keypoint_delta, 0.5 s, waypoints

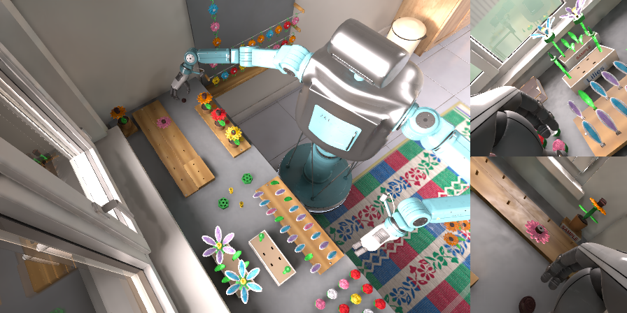R -319 1197 1006, 0 100 0, -83 0 -56, 46, tips 15 16 124, 24 77 126, 7 77 125. L 404 1045 202, 0 100 0, 79 0 61, 28, tips 15 -25 124, 24 -68 126, 6 -68 125. Base. Camera 1248, -3 88 47, 100 3 0

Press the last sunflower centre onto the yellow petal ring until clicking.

R500518500504500502497500497t500500500i500500500m500500500 L500500500496500497503500503t500501500i500500500m500500500 B500500500
